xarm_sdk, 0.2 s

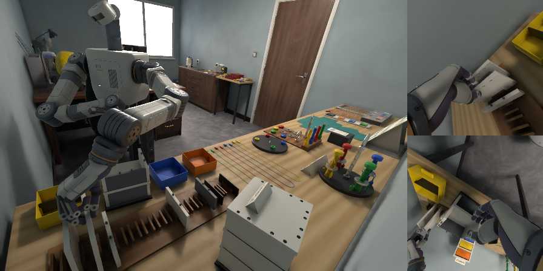R 392 244 923, 72 69 1, 0 0 -100, 27, tips 15 25 125, 21 68 126, 4 68 126, -12 68 122, -28 71 109. L 731 422 935, 12 17 -98, -78 62 1, 5, tips 15 -36 125, 21 -57 126, 4 -56 125, -10 -40 66, -21 -39 59. Base. Camera 956 738 1314, -87 -21 -44, -27 96 8
right.set_servo_cartesian([392.1, 244.4, 923.0, -89.6, 0.0, -46.3])
right.set_gripper_position(242)
right.move_thumb(15.0, 25.5, 124.7)
right.move_index(20.9, 67.7, 125.5)
right.move_middle(3.8, 67.8, 125.7)
right.move_ring(-12.4, 68.3, 121.8)
right.move_little(-27.7, 70.8, 108.9)
left.set_servo_cartesian([730.8, 421.6, 934.9, 179.6, 12.1, -128.7])
left.set_gripper_position(46)
left.move_thumb(14.9, -36.4, 125.2)
left.move_index(20.9, -57.0, 125.5)
left.move_middle(3.8, -56.4, 125.4)
left.move_ring(-9.8, -39.9, 66.1)
left.move_little(-21.0, -39.0, 59.4)
base.move(0.0, 0.0, 0.0)

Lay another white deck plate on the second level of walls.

right.set_servo_cartesian([400.4, 241.5, 950.1, -89.4, 5.0, -46.5])
right.move_thumb(14.4, 25.6, 125.0)
right.move_index(21.4, 67.6, 125.6)
right.move_ring(-12.5, 68.2, 121.8)
right.move_little(-27.6, 70.7, 108.9)
left.set_servo_cartesian([730.7, 421.1, 970.7, 179.8, 12.2, -128.6])
left.set_gripper_position(0)
left.move_thumb(15.9, -49.9, 120.8)
left.move_index(20.5, -50.8, 123.4)
left.move_middle(4.3, -48.6, 121.4)
left.move_ring(-9.8, -39.7, 66.0)
left.move_little(-20.7, -39.1, 59.5)
base.move(-0.1, 0.0, 0.0)
